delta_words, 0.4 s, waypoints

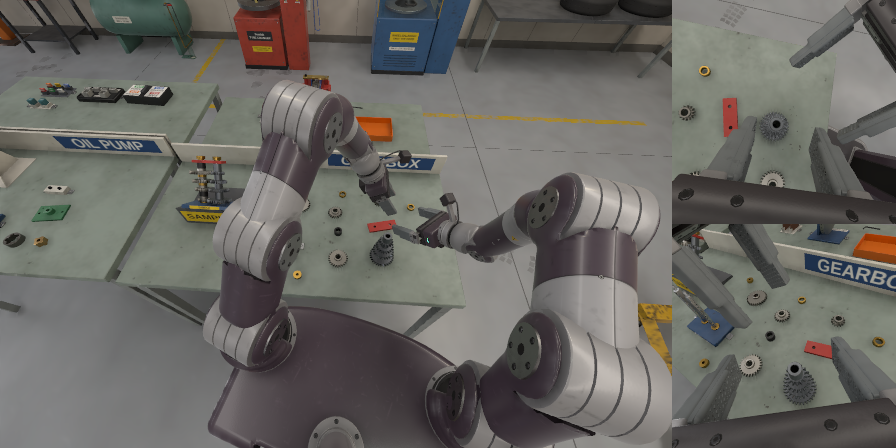R 212 624 423, -49 57 66, 80 0 60, 94. L 156 597 470, 50 87 -4, -7 -1 -100, 56. Base. Camera 1763, 0 83 55, 100 0 0

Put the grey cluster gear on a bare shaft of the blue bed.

R right 1 down 95 away 1 tipaway 0 L right 1 down 95 away 1 tipaway 0 B500500500
